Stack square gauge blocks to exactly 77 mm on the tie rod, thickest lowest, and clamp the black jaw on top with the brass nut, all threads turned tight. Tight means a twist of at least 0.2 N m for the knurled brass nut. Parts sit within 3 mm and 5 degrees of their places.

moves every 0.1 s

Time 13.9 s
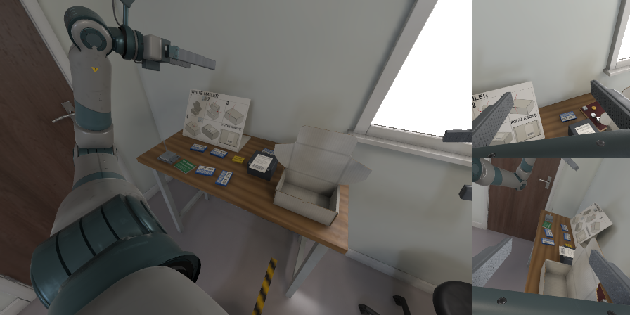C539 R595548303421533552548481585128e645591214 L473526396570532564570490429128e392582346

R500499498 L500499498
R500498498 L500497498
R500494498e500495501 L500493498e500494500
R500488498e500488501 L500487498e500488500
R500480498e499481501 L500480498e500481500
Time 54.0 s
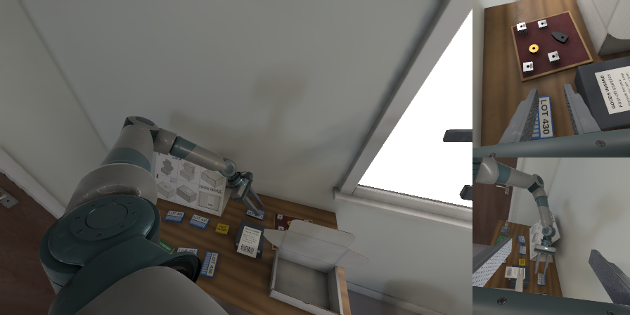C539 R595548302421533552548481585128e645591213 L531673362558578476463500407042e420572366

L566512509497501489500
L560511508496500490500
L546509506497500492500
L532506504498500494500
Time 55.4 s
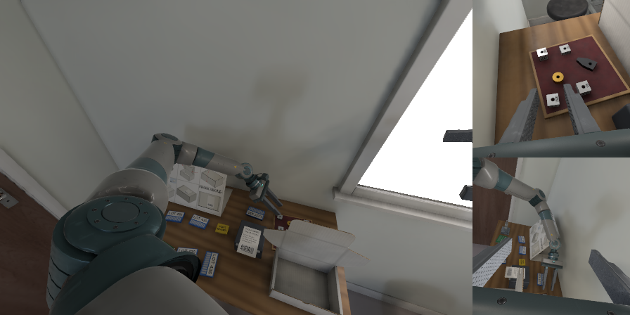C539 R595548302421533552548481585128e644591213 L553678366567569472462500408042e435590367

Le494524490
Le494525489
Le495525488
Le495526487
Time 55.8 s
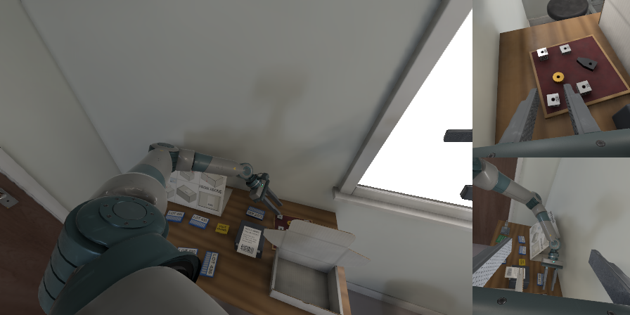C539 R595547302421533552548481585128e645591213 L553678366566569472462500408042e433597363

Le496527486
Le497528485
Le498529484
Le500530483
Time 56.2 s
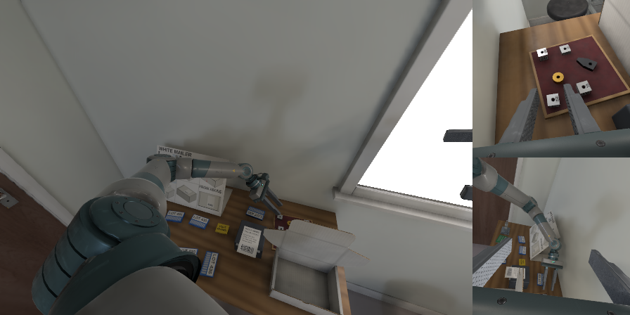C539 R595548302421533552548481585128e645591213 L553678366567569472462500408042e431606359

Le501531482
Le503531481
Le505532480
Le506532479
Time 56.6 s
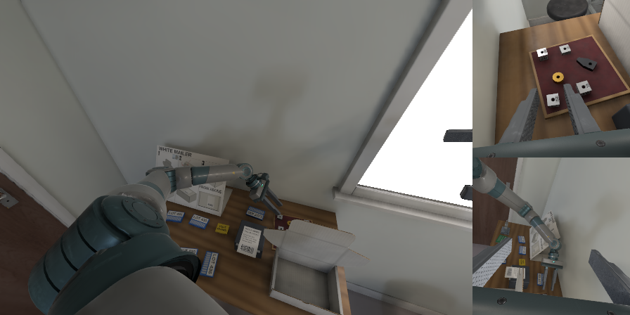C539 R595548302421533552548481585128e645591213 L553678366567569472462500408042e431616352

L500499498e509533477
Le511534476
Le514534475
L500499499e516534474
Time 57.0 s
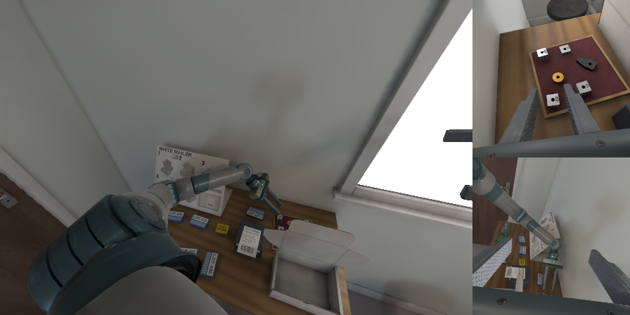C539 R595548302421533552548481585128e645591213 L553677366567569472462500408042e433627344

Le519533473
Le522532472
Le520525478
hold
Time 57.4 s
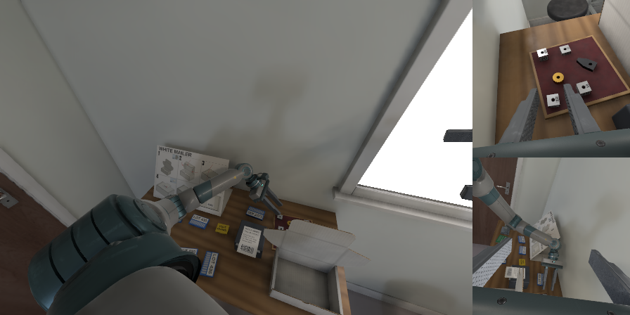C539 R595547302421533552548481585128e645591214 L553677366567569472462500408042e439638335

hold
hold
hold
L502506498
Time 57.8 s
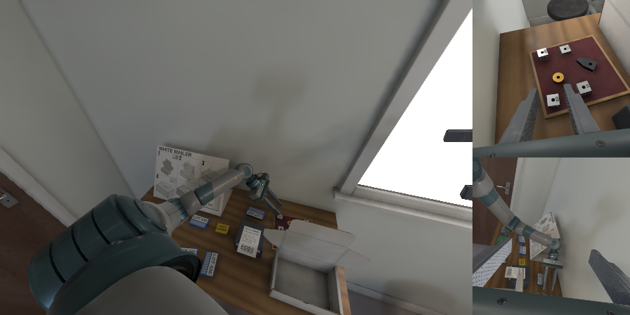C539 R595547302421533552548481585128e645591213 L553677366567569472462500408042e440639334

L504514497
L507524496501499500500
L509529495
L509527495
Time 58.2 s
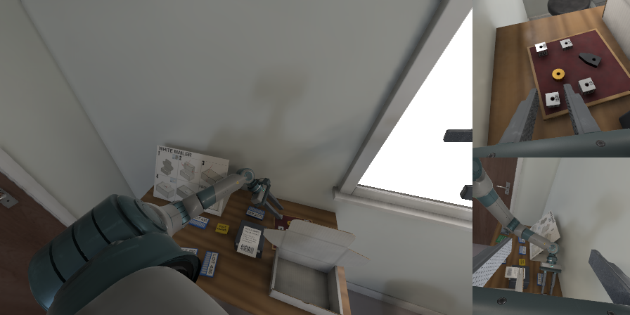C539 R595547302421533552548481585128e644591214 L555684365567569473462500407042e442641332

L507522496
L504514498
L501509499
hold
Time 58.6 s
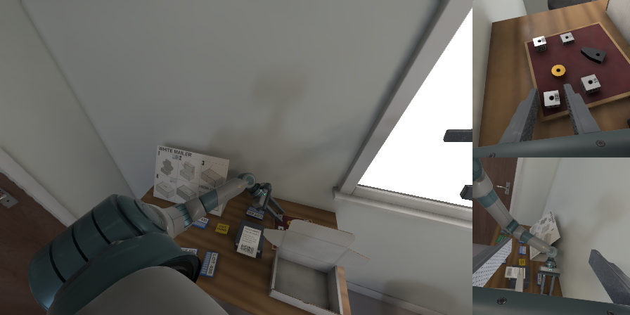C539 R595547302421533552548481585128e644591214 L557691365567569473462500407042e444643331

L500501499
hold
L500499499500500500460
L500499499500500500460
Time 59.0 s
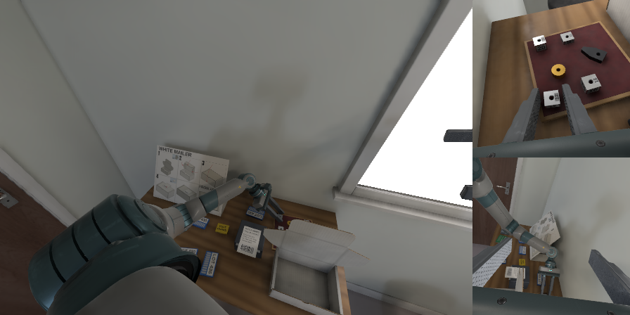C539 R595547302421533552548481585128e644591214 L557691365567569473463500407024e444643331

L499499499500500500463
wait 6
L499499500
hold
hold
L499491499
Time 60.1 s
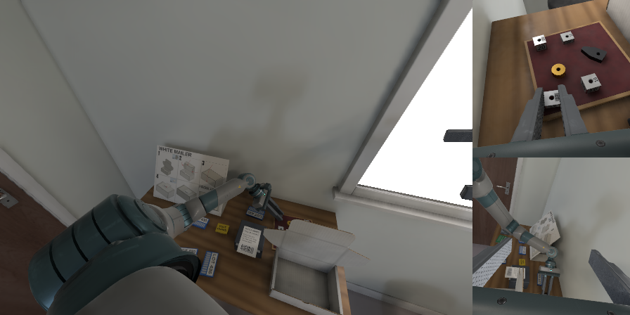C539 R595547302421533552548481585128e644591214 L557691365567569473463500407024e444643331

L499482499e500497503
L494472500500497500500e493496503
L486467500500494500500e483495500
L472463500500490501500e466494497
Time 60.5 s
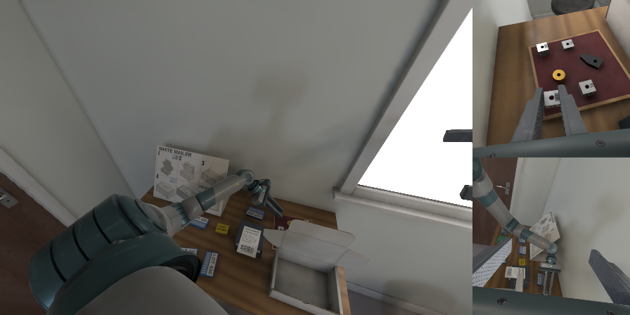C539 R595548302421533552548481585128e644591213 L555683365568570476467500406024e441642331

L460458501500486501500e454491494
L452456501500484500500e446488491
L448454501500483500500e444485488
L446455502500483500500e445483486
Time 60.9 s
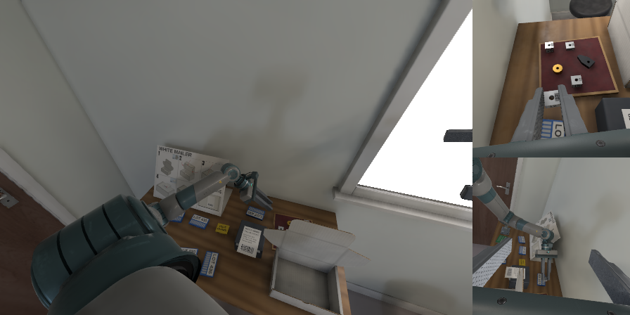C539 R595547302421533552548481585128e645591213 L541670366570571488482501402024e424638328

L445456502500483500500
L444460501499483500500
L442463500500482500500
L438468500500482500500
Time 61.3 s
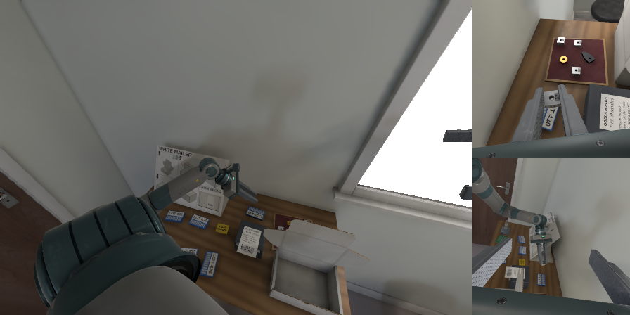C539 R595548302421533552548481585128e645591214 L520655366571571504506501400024e405631321

L436472499500482500500e452485462
L433477499500483500500e457488456
L432481498500483500500
L431486498500482500500
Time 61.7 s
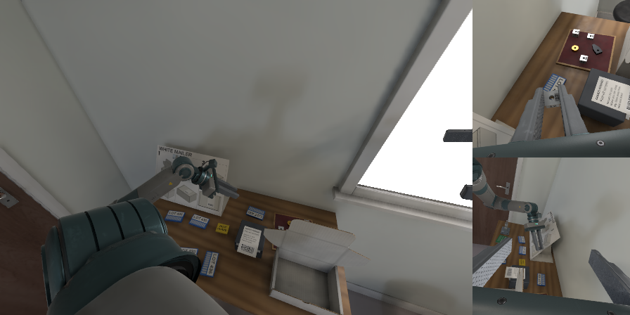C539 R595547303421533552548481585128e645591214 L501648366569570517523501403024e389626307

L430490497499482500500
L429495496500482501500
L428498496500482501500
L428502495500482501500
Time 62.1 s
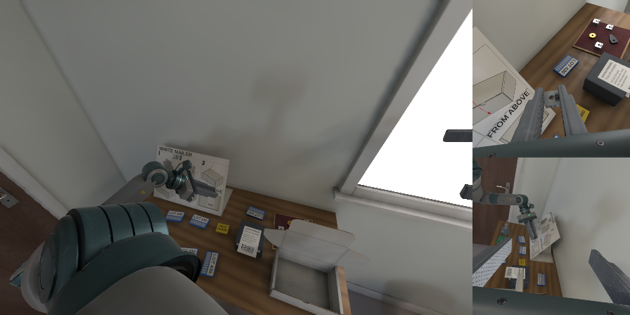C539 R595547303421533552548481585128e645591214 L474645365563571532545500411024e380625285

L427504495500482500500
L428506493500482500500
L427507491500482500500
L428507489500481500500
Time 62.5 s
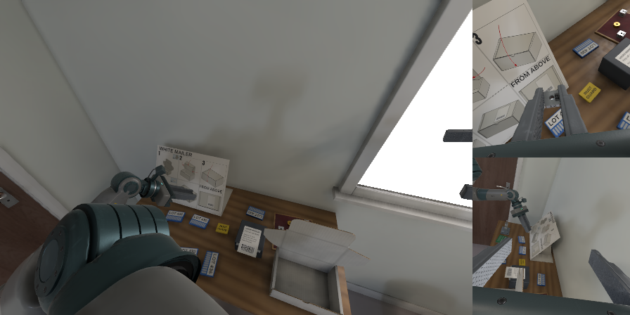C539 R595547303421533552548481585128e645591214 L451647363556570544562500422024e377623263

L428508487500481500500
L429509484501481500500e521508440
L430510482501482500500e526511444
L432511479501482500500
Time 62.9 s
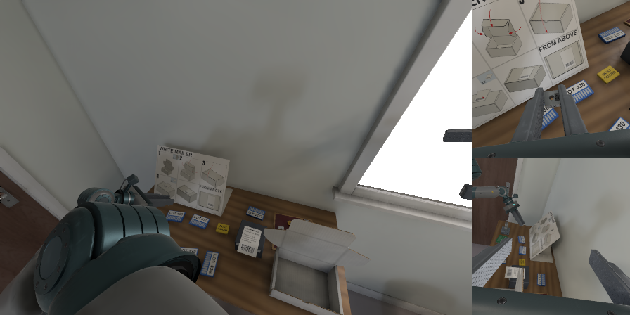C539 R595548303421533552548481585128e645591214 L427650358545570556577500437024e382624242

L433512477500482500500e523502451
L433512474500481500500e531510456
L434512473500481500500e533512461
L438513472500482500500
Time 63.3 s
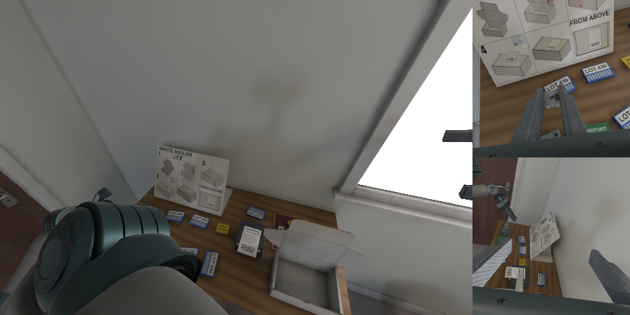C539 R595548303421533552548481585128e645591214 L405654350533569564589500455024e391626226

L444512473500484500500
L456510477500487500500
L469507483500490500500
L483504490
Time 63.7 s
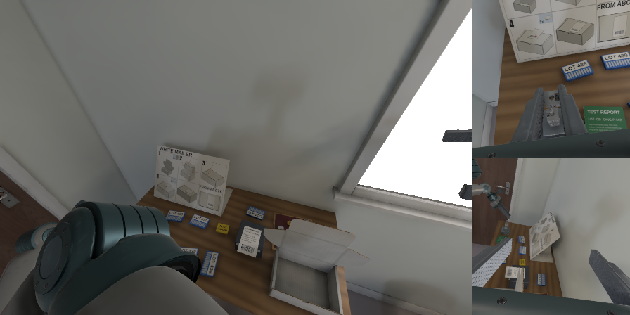C539 R595548303421533552548481585128e645591215 L391657343524569568594500467024e397626217

hold
L497500498
hold
hold
hold
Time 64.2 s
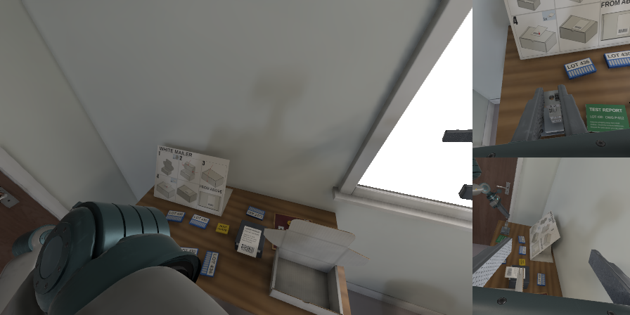C539 R595548303421533552548481585128e645591214 L389658342522570568595500469024e398626216

L500506499501500501500
L500512500
L500516500
L499514499
